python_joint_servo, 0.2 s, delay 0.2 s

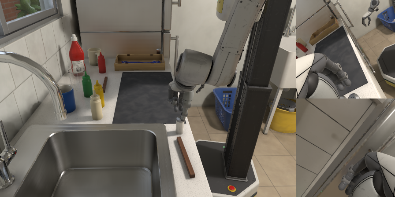R joints -19 41 -64 69 -95 -46 150, 178 -299 663, 26 0 -97, 97 1 26, 15, tips 16 35 135, 25 66 135, 7 66 135, -11 66 131. L joints 47 107 -124 101 5 40 23, 259 567 996, 0 0 -100, -34 94 0, 41, tips 14 -22 134, 26 -79 136, 7 -80 136, -11 -43 71. Torso joints 924. Base. Camera 252 1232 1400, 16 -87 -47, -98 -18 0
right.servo_j([-0.332, 0.721, -1.120, 1.198, -1.655, -0.806, 2.613])
right.gripper.move(0.015)
right.move_thumb(0.016, 0.035, 0.135)
right.move_index(0.025, 0.066, 0.135)
right.move_middle(0.007, 0.066, 0.135)
right.move_ring(-0.011, 0.066, 0.131)
left.servo_j([0.829, 1.866, -2.157, 1.768, 0.086, 0.697, 0.405])
left.gripper.move(0.041)
left.move_thumb(0.014, -0.022, 0.134)
left.move_index(0.026, -0.079, 0.136)
left.move_middle(0.007, -0.080, 0.136)
left.move_ring(-0.011, -0.043, 0.071)
torso.move(0.924)
base.move(0.000, 0.000, 0.000)

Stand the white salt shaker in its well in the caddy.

right.servo_j([-0.332, 0.721, -1.121, 1.198, -1.656, -0.807, 2.614])
right.move_thumb(0.016, 0.035, 0.134)
right.move_middle(0.006, 0.066, 0.135)
right.move_ring(-0.011, 0.065, 0.131)
left.servo_j([0.781, 1.800, -2.156, 1.745, 0.182, 0.668, 0.313])
left.gripper.move(0.042)
left.move_ring(-0.011, -0.044, 0.070)
